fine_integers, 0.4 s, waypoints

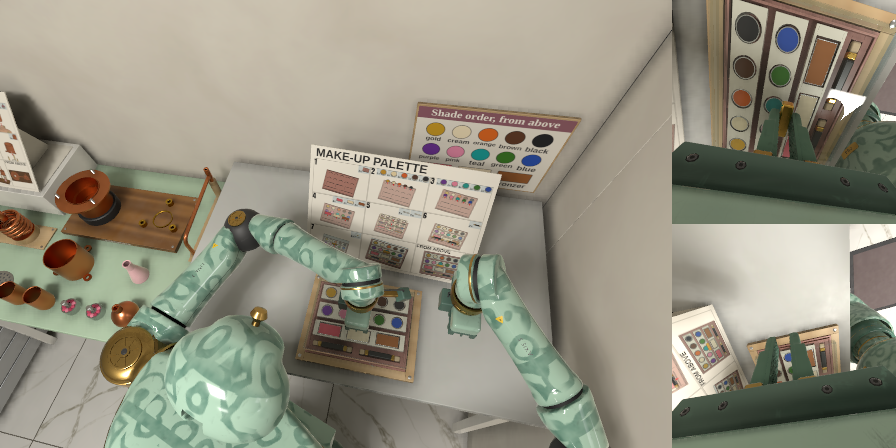R 501 -243 144, -1 0 -100, -95 -30 1, 16. L 438 -62 62, 0 0 -100, -95 -31 0, 13. Base. Camera 192 -190 935, 43 29 -86, 49 -87 -5
50056,-24262,14418,25285,-18609,-150,1593,43800,-6243,6224,25390,-18465,-40,1346,0,0,0

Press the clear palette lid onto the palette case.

50051,-24268,14421,25284,-18607,-148,1593,43829,-6225,5667,25391,-18469,-44,692,-7,5,-1
